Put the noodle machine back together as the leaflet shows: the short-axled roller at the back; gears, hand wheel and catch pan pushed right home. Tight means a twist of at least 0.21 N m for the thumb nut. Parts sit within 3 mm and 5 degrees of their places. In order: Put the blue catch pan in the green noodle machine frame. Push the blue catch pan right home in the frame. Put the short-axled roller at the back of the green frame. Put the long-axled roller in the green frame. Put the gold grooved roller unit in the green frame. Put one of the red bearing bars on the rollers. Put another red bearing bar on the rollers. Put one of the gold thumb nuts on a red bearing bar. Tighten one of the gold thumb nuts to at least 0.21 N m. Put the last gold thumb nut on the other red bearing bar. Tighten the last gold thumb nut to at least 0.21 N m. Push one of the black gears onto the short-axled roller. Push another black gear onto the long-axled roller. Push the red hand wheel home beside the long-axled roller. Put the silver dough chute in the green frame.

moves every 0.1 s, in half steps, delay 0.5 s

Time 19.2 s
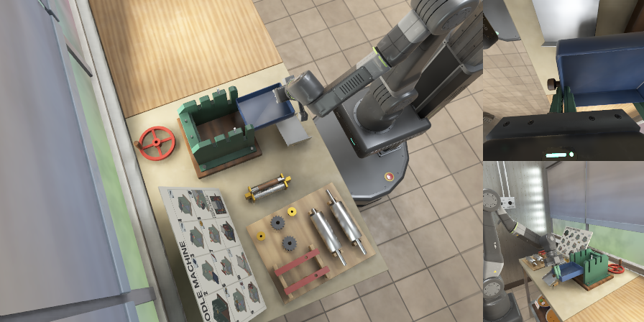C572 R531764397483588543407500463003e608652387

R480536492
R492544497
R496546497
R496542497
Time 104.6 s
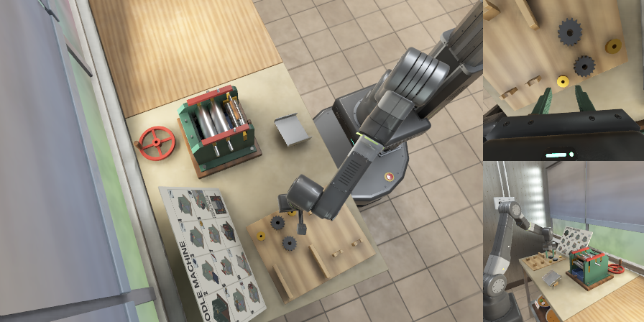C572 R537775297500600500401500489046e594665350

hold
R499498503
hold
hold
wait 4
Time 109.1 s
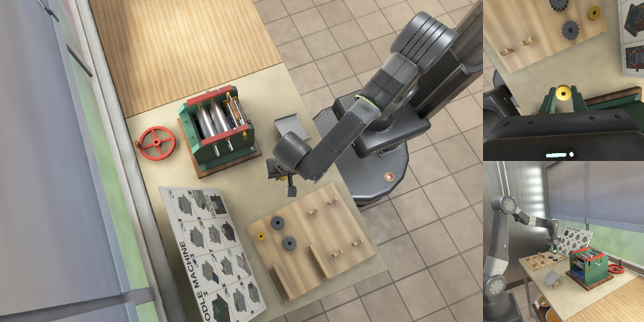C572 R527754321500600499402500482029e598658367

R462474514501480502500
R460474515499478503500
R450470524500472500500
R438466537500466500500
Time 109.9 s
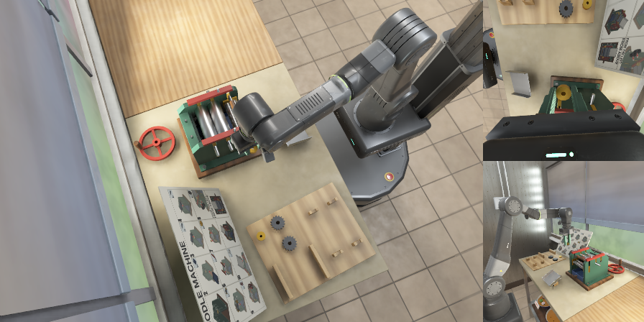C572 R503734335500600500416500446029e589660371

R464498604500474500500
R473504609500478500500
R477508609501480502500
R481510607501480502500
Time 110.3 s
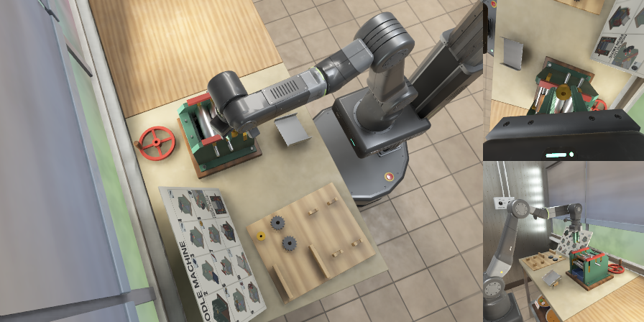C572 R489728347500600500434500425029e579663371

R484518592500484500500
R486526573500488500500
R492528539
R500522513503498501500
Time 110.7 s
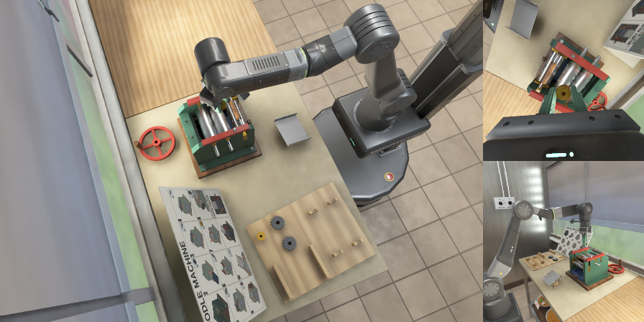C572 R481728370500600500450500414029e574665379

R504512498
hold
hold
hold
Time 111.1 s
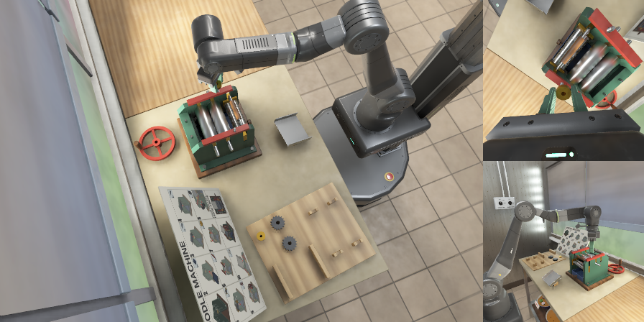C572 R477733388500600499459499409029e570666386

hold
hold
R504498498
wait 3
R502498499
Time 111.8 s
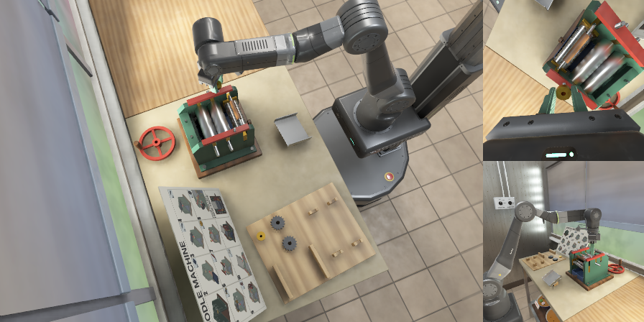C572 R477735388500600500460500408029e569666386

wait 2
R504500498
R503504496
R503506496498500501500
R502508499
R503508501
R502508499
R502506499
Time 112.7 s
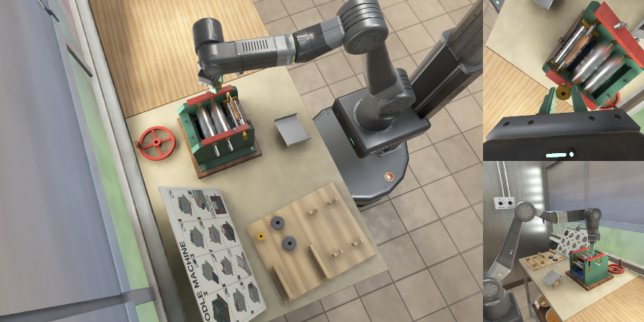C572 R477736388500600500460500408029e570666386

R502508499
R502508499
R502508499
R502508499
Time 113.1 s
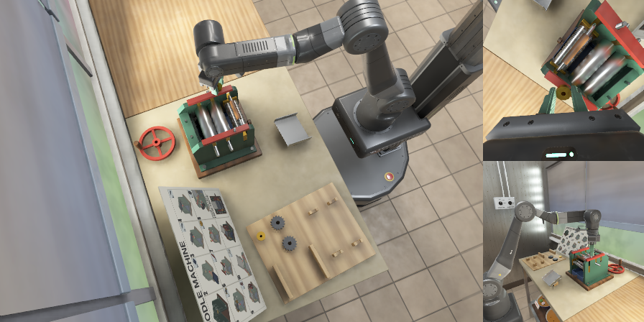C572 R477738387500600499460499408029e570666386

R502508499
R502498499
hold
hold
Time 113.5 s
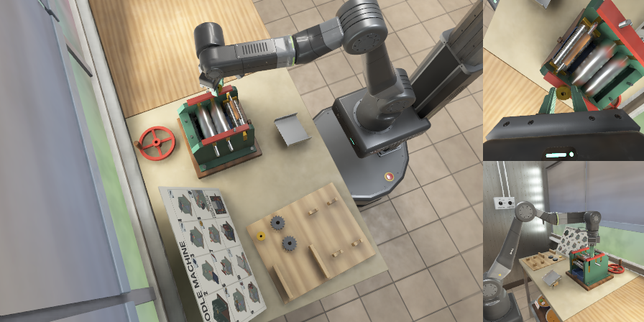C572 R477739387500600500460499408029e569666386

hold
hold
hold
R504498498500546500500
R504498498500592500500
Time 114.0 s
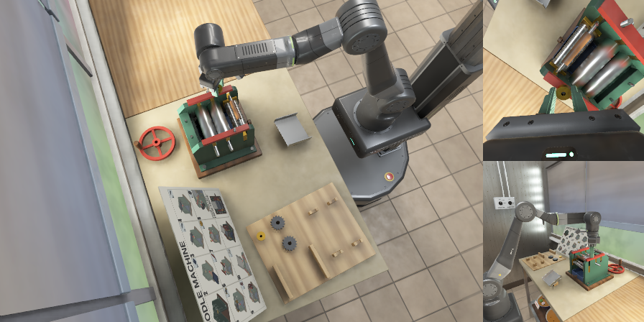C572 R477740387500600500460500408029e569667386

R504498498498610501500
R504498498498610501500
R504498498498612501500
R502498499497612499500
R502498499497612499500
R502498499500612500500
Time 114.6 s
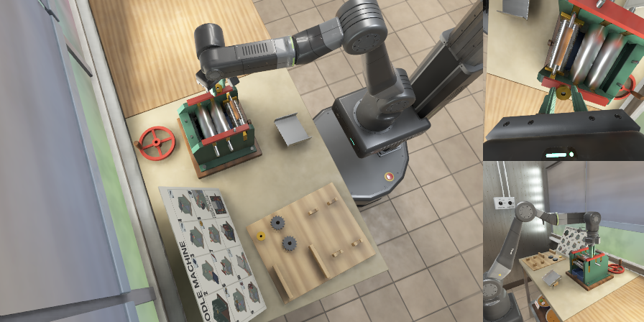C572 R477740387499600500425500434029e569666386

R504498498500612500500
R504498498500612500500
R504498498497612499500
R504498498497610499500
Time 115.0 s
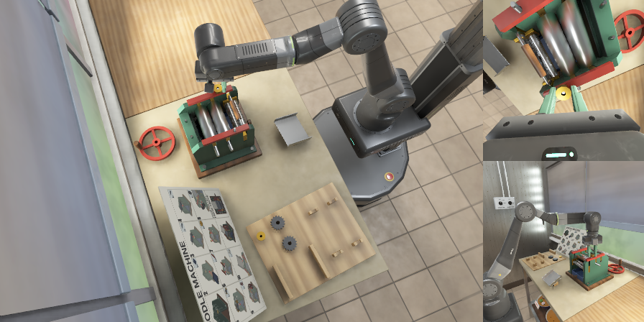C572 R477740387499600499401500511029e569666386

R504498498499610498500
R504498498497612499500
R504498498498612501500
R502498499498612501500
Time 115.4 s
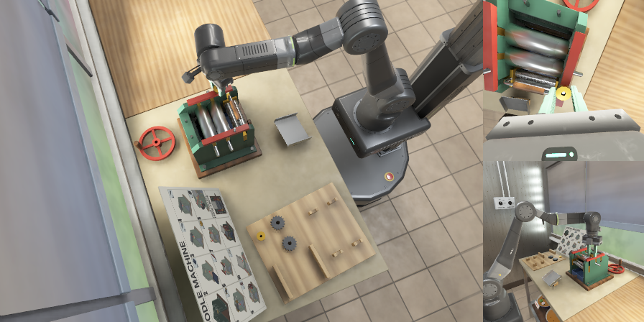C572 R477740387499600500441499581029e569666386

R504498498497612499500
R504498498497612499500
R504498498498612501500
R502498499498612501500
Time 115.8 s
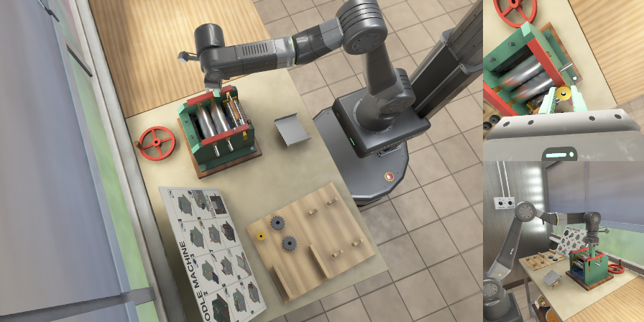C572 R477740387499600500520500598029e569666386

R502498499498612501500
R502498499498612501500
R504498498500612500500
R504500498500612500500
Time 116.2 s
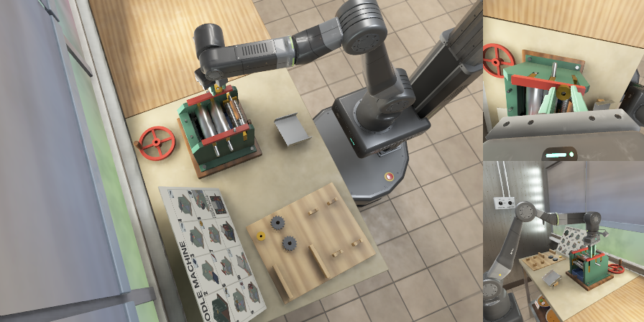C572 R477740387500600500586500551029e569666386

R504500498498610501500
R504500498498604501510
R504500498500566500508
hold
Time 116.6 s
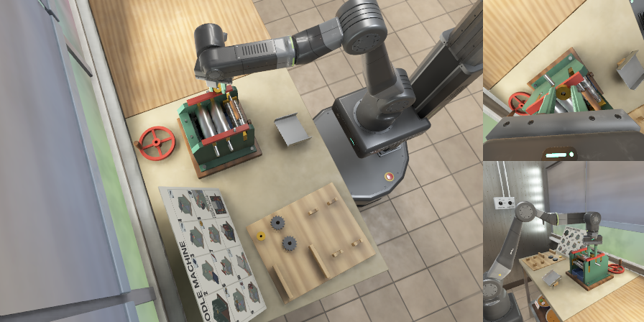C572 R477740387500600500596500470029e569666386

hold
R502498499500492500500
R500498500500456500500
R502498499500418500500
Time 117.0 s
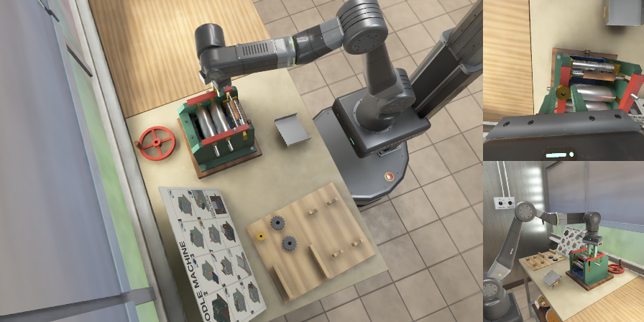C572 R477740387499600500554500416029e569666386

R503498501500400500500
R503498501500396500500
R502498499500394500500
R502498499500394500500
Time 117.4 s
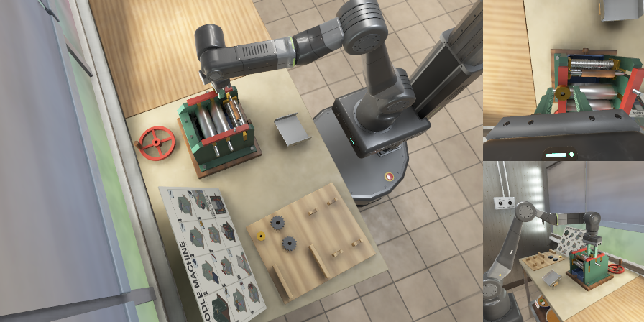C572 R477740387499600500550500413039e569666386

R502498499501394502500
R503500501501396502500
R503498501502396499500
R502498499502394499500
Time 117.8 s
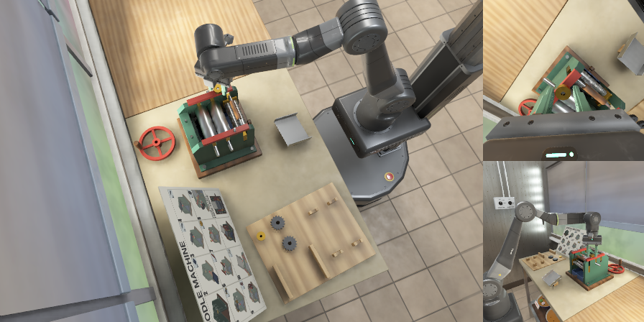C572 R477740387500600500595500470037e569666386

R502498499500394500500
R502498499500396500500
R503498501501396502500
R502500499501394502500
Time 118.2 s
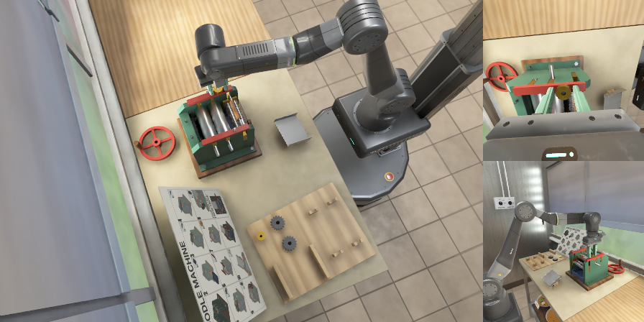C572 R477741387499600500593501537037e569666386

R502498499500394500500
R502498499502394499500
R503498501503396501500
R503498501501396502500
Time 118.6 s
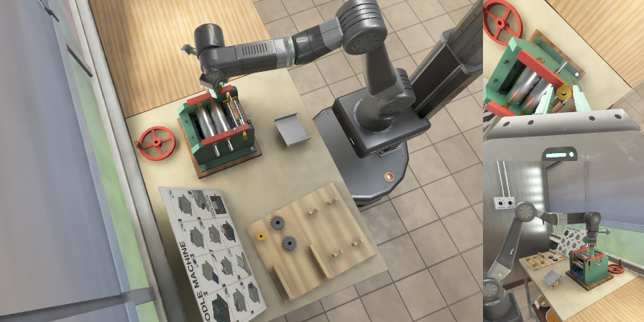C572 R477740387500600500539500592037e569667386

R502498499500394500500
R502498499500394500500
R502500499500396500500
R503498501501396502500
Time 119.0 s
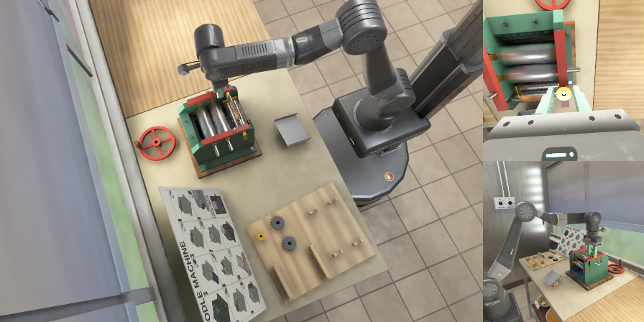C572 R477740387500600500454500589037e569667386

R502498499501394502500
R502498499503394501500
R502500499503396501500
R503498501500402500500
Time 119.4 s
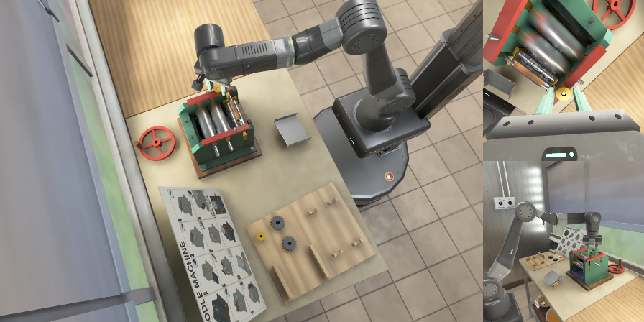C572 R477740387500600499405500530037e569667386

R503498501500438500500
R502498499500478500500
hold
R502498499500500500463
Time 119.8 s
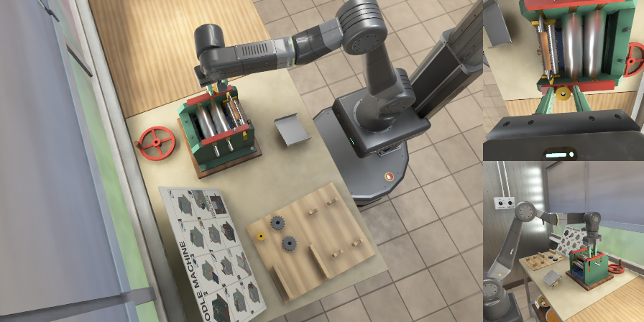C572 R477740387499600500411500454037e569666386

hold
hold
hold
hold
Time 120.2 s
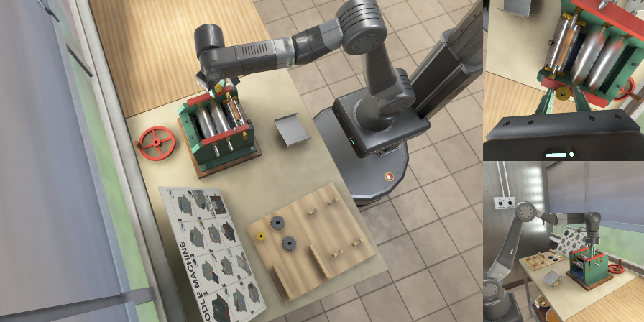C572 R477740387500600500435500424037e569667386

hold
hold
hold
R502498499500544500500
R502498499498588501500
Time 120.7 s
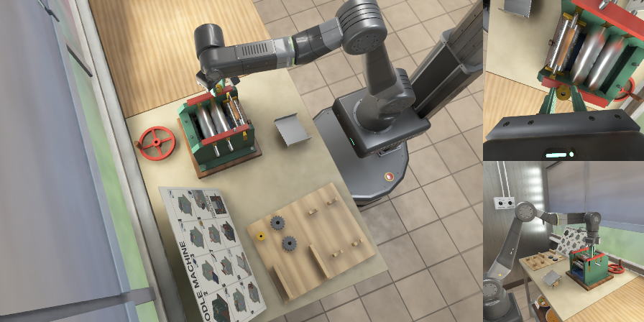C572 R477740387500600500434500425028e569667386

R502500499498604501500
R502500499500604500500
R502500499500606500500
R502500499498606501500
R502500499498606501500
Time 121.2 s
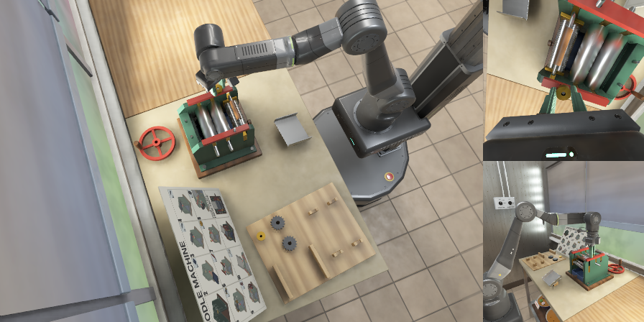C572 R477740387500600500426500433027e569667386

R504500498498606501500
R504500498498604501500
R504500498498604501500
R504500498498606501500
